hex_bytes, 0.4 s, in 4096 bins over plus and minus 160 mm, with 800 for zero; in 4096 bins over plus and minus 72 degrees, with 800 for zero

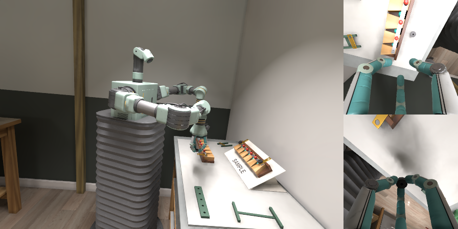R 176 404 1001, -1 100 0, 28 0 -96, 19, tips 0 -16 146, 16 10 146, -15 9 146. L 234 350 1416, 0 100 0, -67 0 -74, 44, tips 0 30 147, 26 -15 147, -26 -15 147. Base. Camera 547, 2 21 98, 100 -9 0

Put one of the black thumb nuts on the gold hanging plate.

BA94D56B27FB801800F8A800800800800800800800800800800800800800800800B0E800800800800800800800800800800800800
